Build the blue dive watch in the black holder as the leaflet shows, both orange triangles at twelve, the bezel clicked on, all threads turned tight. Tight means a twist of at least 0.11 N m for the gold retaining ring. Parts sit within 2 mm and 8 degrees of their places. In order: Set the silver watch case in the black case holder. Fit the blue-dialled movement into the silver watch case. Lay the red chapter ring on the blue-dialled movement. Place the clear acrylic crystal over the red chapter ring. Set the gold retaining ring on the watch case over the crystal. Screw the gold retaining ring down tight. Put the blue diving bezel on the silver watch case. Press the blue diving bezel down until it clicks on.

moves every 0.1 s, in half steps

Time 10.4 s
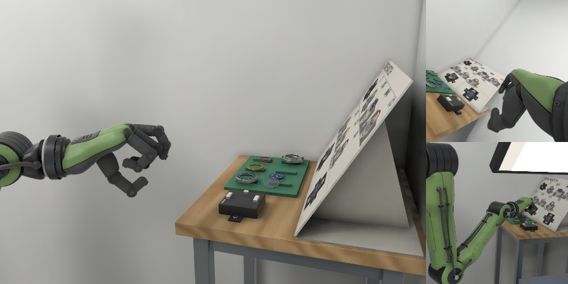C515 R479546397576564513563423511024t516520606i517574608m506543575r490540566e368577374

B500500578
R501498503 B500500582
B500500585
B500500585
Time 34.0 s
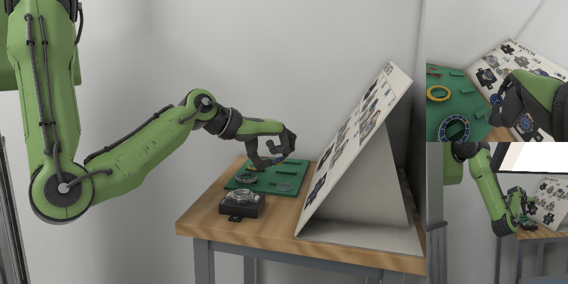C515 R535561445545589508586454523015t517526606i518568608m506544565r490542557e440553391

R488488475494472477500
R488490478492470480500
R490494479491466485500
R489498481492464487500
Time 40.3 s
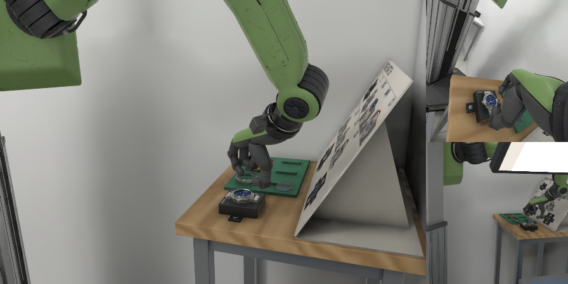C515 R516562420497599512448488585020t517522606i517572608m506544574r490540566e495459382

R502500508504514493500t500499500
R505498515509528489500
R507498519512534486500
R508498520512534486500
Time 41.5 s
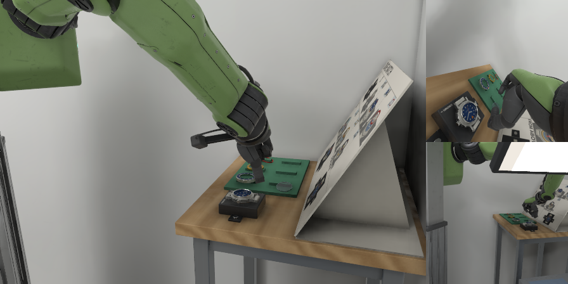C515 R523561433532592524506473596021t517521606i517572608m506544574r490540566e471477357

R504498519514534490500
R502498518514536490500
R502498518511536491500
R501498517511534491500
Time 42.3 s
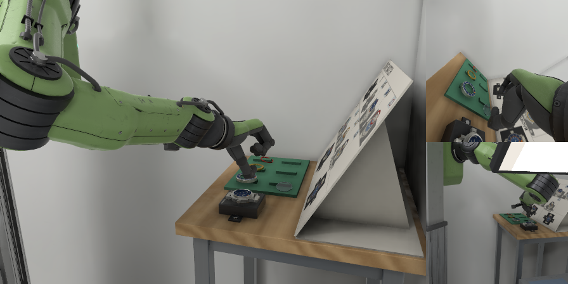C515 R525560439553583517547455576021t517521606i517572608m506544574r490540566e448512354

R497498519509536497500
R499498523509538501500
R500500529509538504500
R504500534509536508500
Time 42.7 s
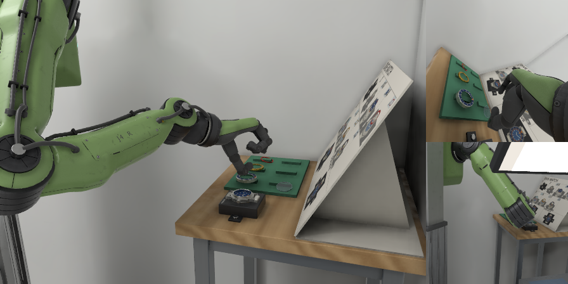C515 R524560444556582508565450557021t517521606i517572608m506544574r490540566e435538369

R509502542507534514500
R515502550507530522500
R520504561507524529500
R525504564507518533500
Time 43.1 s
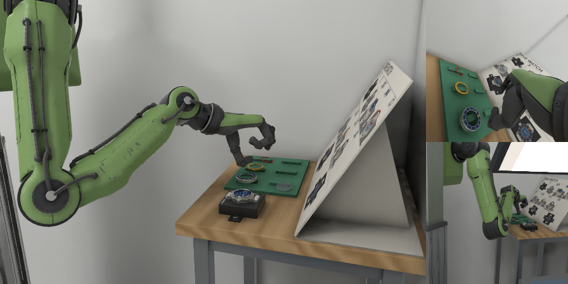C515 R527560453545589501582458539021t517521606i517572608m506544574r490540566e434558400

R527502568506512535500
R526502570505508537500
R523500570505504537500
R523500570504502538500
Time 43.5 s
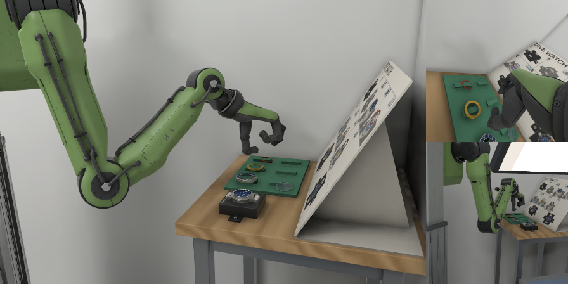C515 R531561468520598503592480532021t517521606i517572608m506544574r490540566e448561428

R520500571504500538500
R518502571504500538500
R513512568503500535500
R510520562501500532500
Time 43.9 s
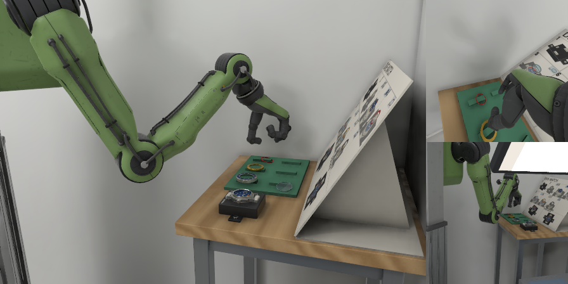C515 R534562482493600505595505532021t517521606i517572608m506544574r490540566e461555445

R507528543500500522500
R503530524500500512500
R499522509
R499508502
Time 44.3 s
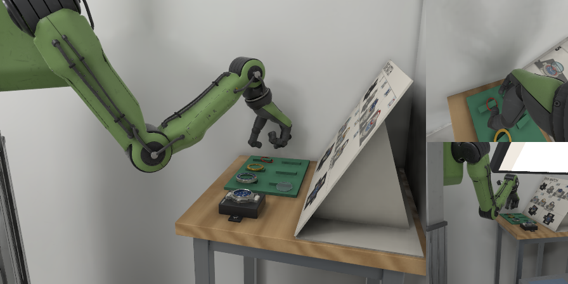C515 R534568489482598505593516533021t517521606i517572608m506544574r490540566e464552450

hold
R500500500500500500500
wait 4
R500498500
hold
hold
hold
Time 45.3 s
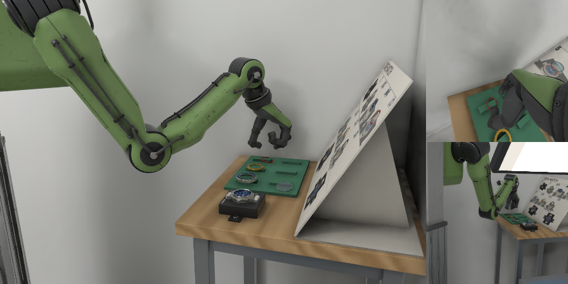C515 R534568489482598505593516532021t517521606i517572608m506544574r490540566e464552450

R501520498
R501540498498498499500
R501544498
R500530500
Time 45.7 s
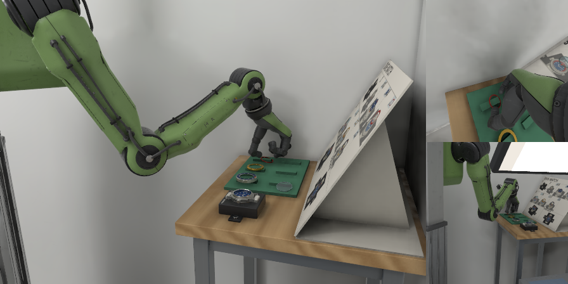C515 R535575488482598504593516533021t517521606i517572608m506544574r490540566e462554449

R497516501
hold
hold
hold
Rt500504500i500496500
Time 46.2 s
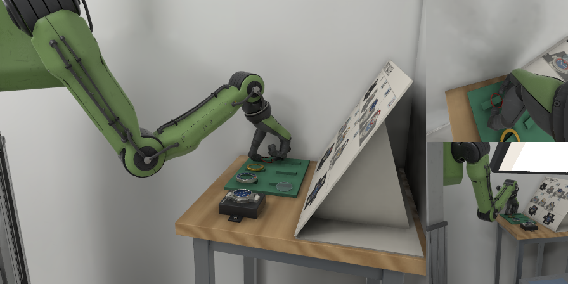C515 R534576488482598504593515533021t517522606i517572608m506544574r490540566e461554448

Rt501505500i501495500
Ri501495500
Ri500499500
Rt499499499i500498499
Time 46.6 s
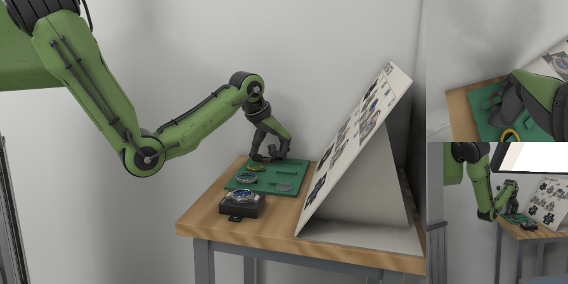C515 R534576488482598504593515533016t518525607i517569608m506544574r490540566e461554448

Rt499501499i500496498m500500498r500500498
R500498500m500500497r500500497
R503490499t500503499i501495498m500500497r500500497
R503480499m500500497r500500497
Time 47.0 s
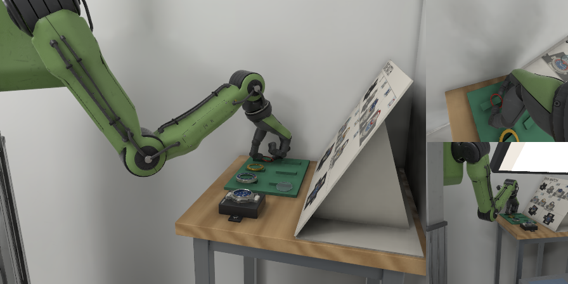C515 R535575488482598504593515533016t517525606i517568608m506544571r490540563e461554449

R503468499m500500497r500500497
R500462500m500500497r500500497
R500474500m500500497r500501497
hold
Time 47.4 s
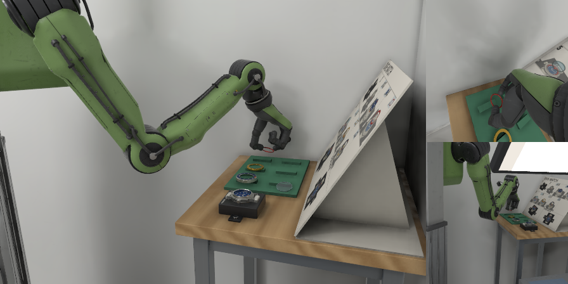C515 R535569488482598504593515533016t517525606i517568608m506544567r490541559e463553450

Ri501495499m500500497
Rm500501498r500501499
R501498498
R505490482504510493500
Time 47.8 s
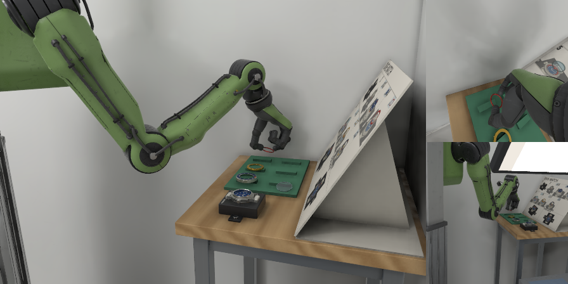C515 R535569488483598504593515533017t517525606i517568608m506545564r490542558e464553450

R510482463509522487500
R510478449511530483500
R506476439511530483500
R499480425508530484500
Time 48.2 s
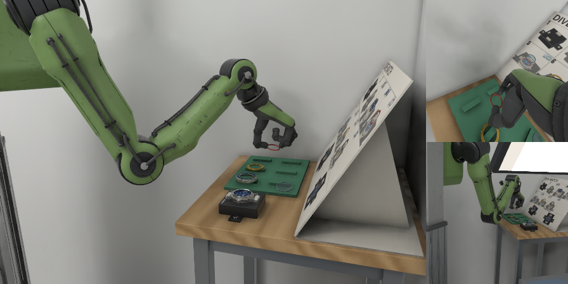C515 R537564477496599514599502513017t517525606i517568608m506545564r490542558e461556441

R491486412504530486500
R481492406499528490500
R473498403493526496500
R466500403488522500500
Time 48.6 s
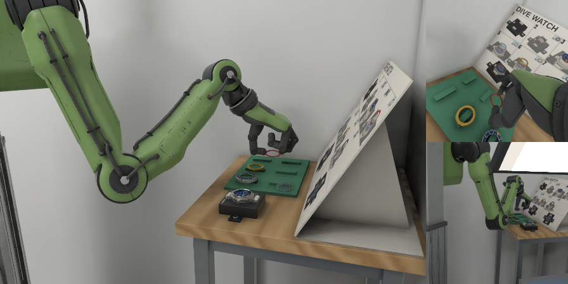C515 R533563458505599512600496493017t517525606i517568608m506545564r490542558e456558423

R461500407484518502500
R456500411481514504500
R450498412480514506500
R449498414477512506500
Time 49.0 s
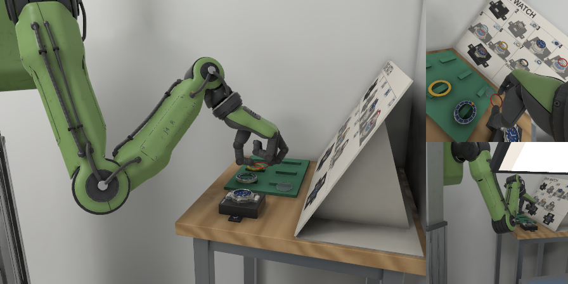C515 R523562439504600498598496483017t517525606i517568608m506545564r490542558e451556404

R447502417476510508500
R454508429477508509500
R462516441483506508500
R477524466
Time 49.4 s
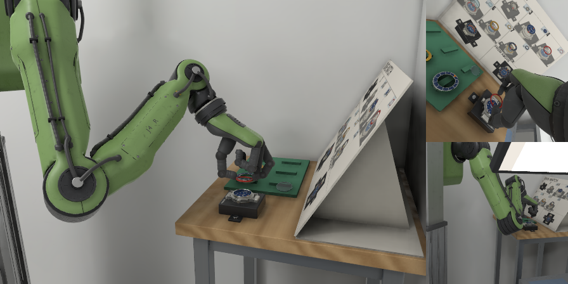C515 R514565424498599484598498478017t517525606i517568608m506545564r490542558e447551389

R490530486498500503500
R498520496
R500508500
hold
hold
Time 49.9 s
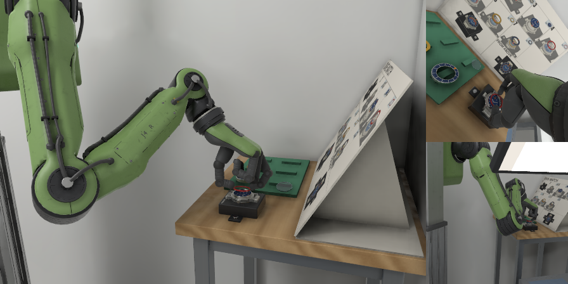C515 R513568423497599484598499479017t517525606i517568608m506545564r490542558e444550387

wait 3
R500504500t501503499
R501506498
R498508499499500502500
R500506500
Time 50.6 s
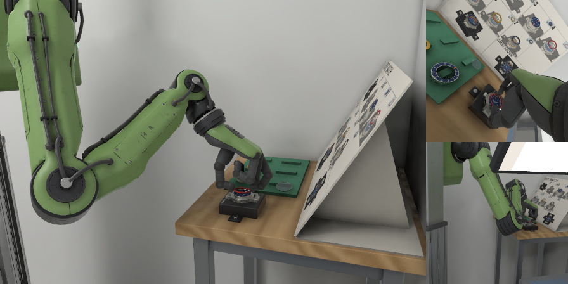C515 R513569423497599484598500479017t518525607i518568608m506545564r490542558e443550387

R501504503
R502500504500500500500
hold
R499500502500500500500
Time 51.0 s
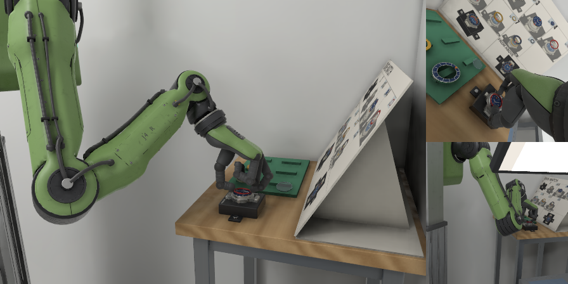C515 R514569424496599484598500479017t518525607i518568608m506545564r490542558e443551387

hold
hold
Rt500503499i500496498
Rt500501500i500499500
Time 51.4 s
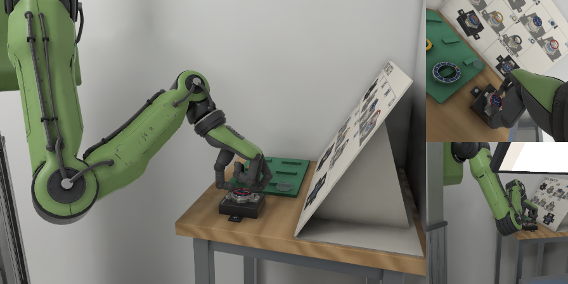C515 R513570424496599485598500479017t518525607i517568608m506545564r490542558e443551387

Rt500499500i500501500
Rt500498500i500502500
Rt500496500i500504500
Rt499498500m500499504r500499504
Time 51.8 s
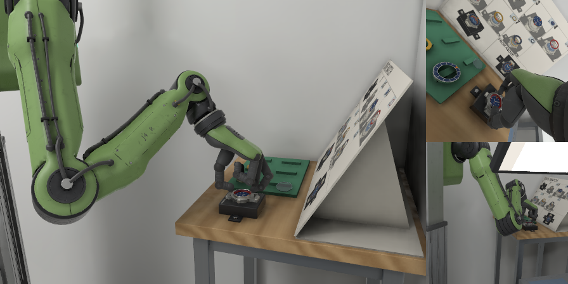C515 R513570424496599484598500479020t518522607i517570608m506545564r490542558e443551387

Rm500500506r500499505
Ri499501499m500500506r500499506
R500496500m500499505r500499504
R494484501m500499504r500499503
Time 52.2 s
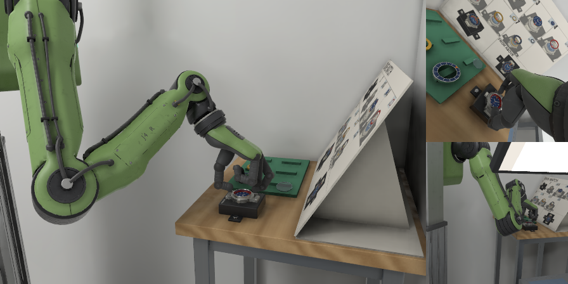C515 R513569424496599484598500479021t517522607i517572608m506544572r490540564e443551387

R488470504498500499500
R480464506r500500501
R477468506
R483480503
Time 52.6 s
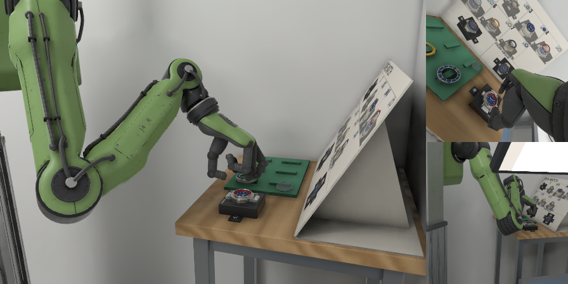C515 R510563424497599484598500479021t517522607i517572607m506543574r490540566e445551388

hold
hold
hold
hold
R538502523513506494500
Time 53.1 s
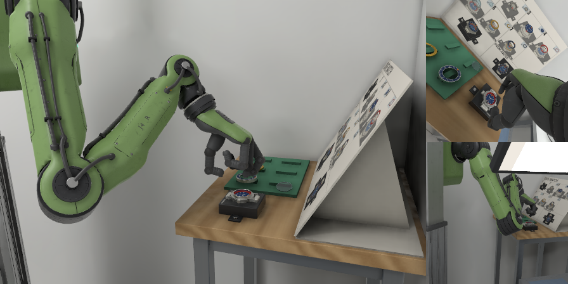C515 R509562425497599484598500479021t517522607i517572607m506543574r490540566e445551388

R576502545524514489500t500501500i500499500
R595502555529516488500
R594502554528516490500
R583504548525514490500
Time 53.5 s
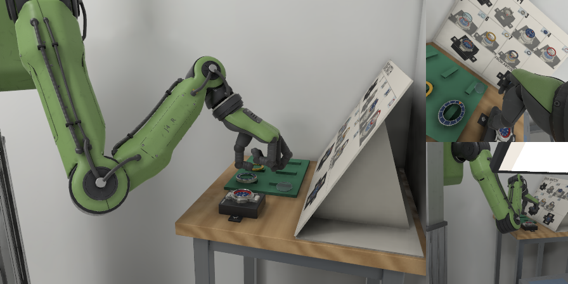C515 R527563435503600502595498468020t517522607i517572607m506543574r490540566e454554400

R569508541523512491500
R545520527516508494500
R523526513509504497500
R508520503
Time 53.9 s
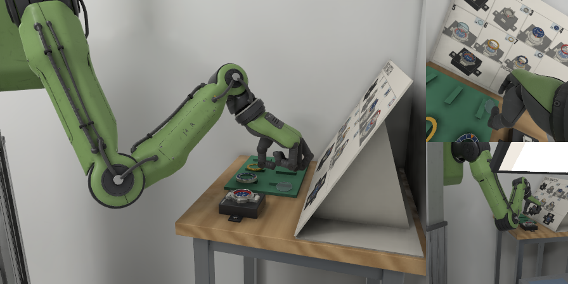C515 R537566442507599514593499463020t517523607i517572607m506543574r490540566e457555407

R502508501
hold
R500500500500500500500
hold
hold
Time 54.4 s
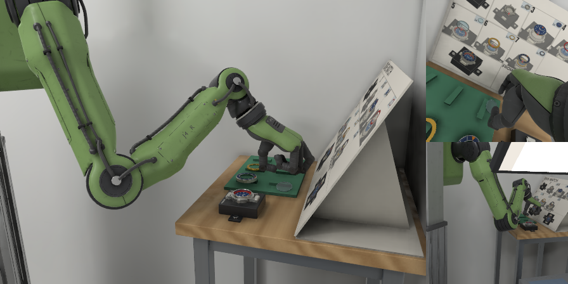C515 R537567442507599514593499462020t517523607i517572607m506543574r490540566e457555407

R498520499501500503500
R498542499502500504500
R499544502
R501530503502500501500
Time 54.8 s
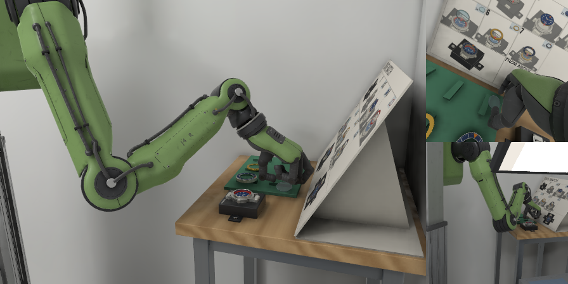C515 R537574442505599515593501462020t517523607i517572607m506543574r490540566e454556407

R501514503502500501500
hold
hold
hold
Rt500504499i500495500
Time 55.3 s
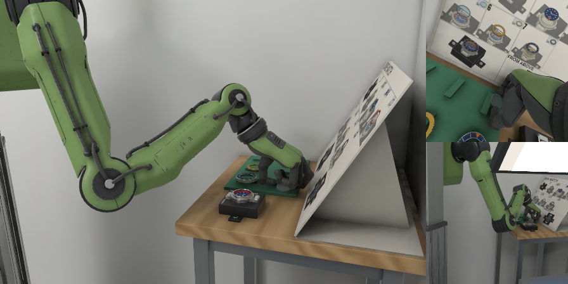C515 R537575442505599516593501462020t517523607i517571607m506543574r490540566e453556407

hold
R500500500t500504500i500495500
Ri501495500
Ri500498500
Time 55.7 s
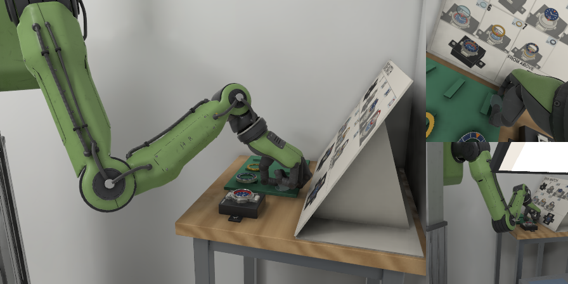C515 R537575442505599516593501462012t517527606i518565608m506543574r490540566e453556407

Rt501502500i500501500
Rt501503500
Rt501504500i500501500
hold
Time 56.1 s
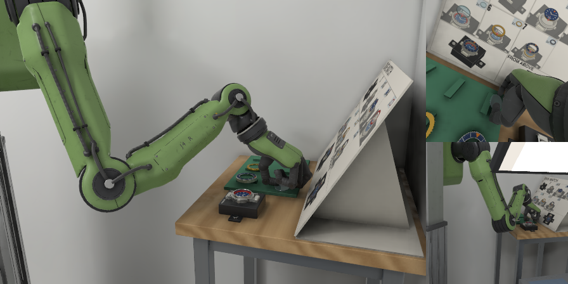C515 R537575442505599516593501462009t518531606i517567608m506543574r490540566e453556407

Rt500503501
hold
Rt500501500
Rt500501500
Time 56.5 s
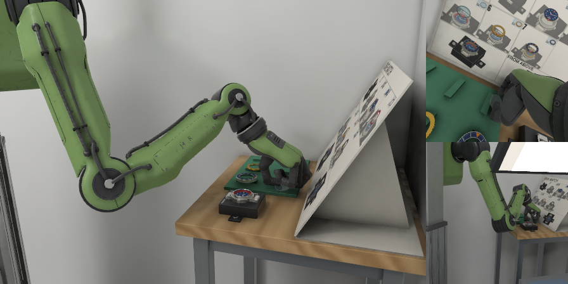C515 R537575442505599516593501462007t518533606i517567608m506543574r490540566e453556407

Rt500501500
Rt500497500i500499499
Rt500499500i500496499m500500499r500500499
Rt500501499i500496498m500500497r500500497
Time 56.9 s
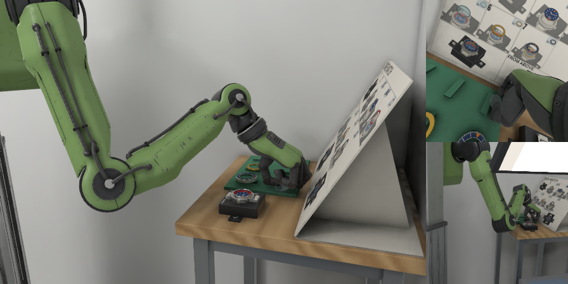C515 R537575442505599516593501462006t518533606i518565607m506543573r490540565e453556407

Rm500500497
Ri500497499m500500497r500500497
Ri500498500m500500497r500500497
R498494499t500501500m500500497r500500497
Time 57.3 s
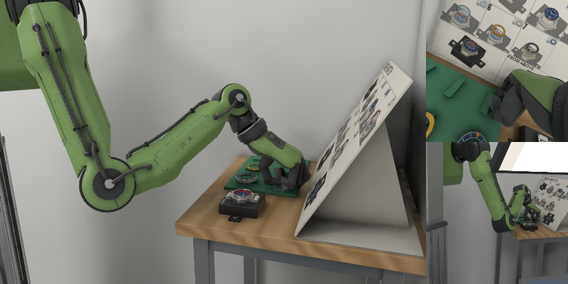C515 R537575442505599516593501462003t518535605i518562606m506543569r490540561e453556407

R499486497498500499500t500501500i500499500m500500497r500500497
R499474497t500502502i500497502m500500506r500500505
R499464497498502499500
R500468500t500502501i500496501r500500505
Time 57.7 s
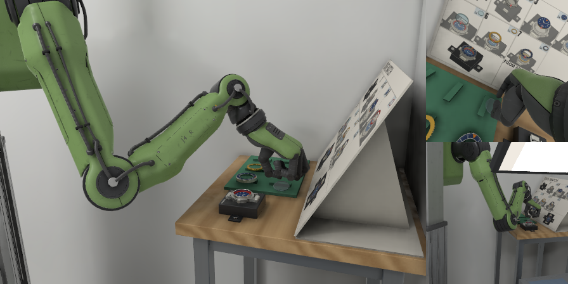C515 R537570442506599515592500462000t518537607i518559608m506543573r490540565e455555407

R500482500t500502500i501495500
Rt500502500i501495500
Rt500502500i501495500
Rt500493500i499507500
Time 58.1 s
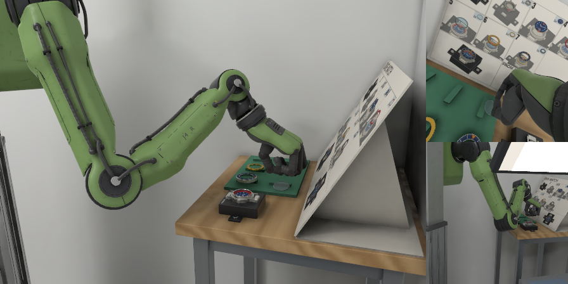C515 R537569442506599515592500461000t518539607i519554608m506543574r490540566e456555407

Rt499485500i497517499
R499500502t499485501i498516499
R499502502
R499502502t500496499
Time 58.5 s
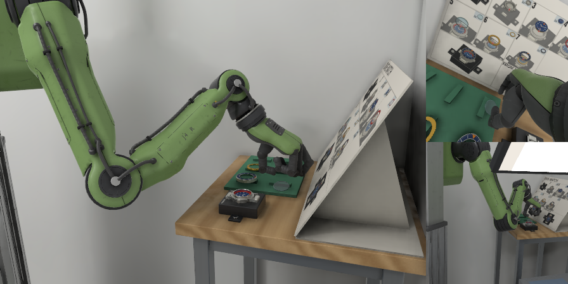C515 R537569442506599515592500461019t517523607i517571607m506543574r490540566e456555407

R499502502500498500500t500499499
R501502503
hold
R499500502
R499500502
hold
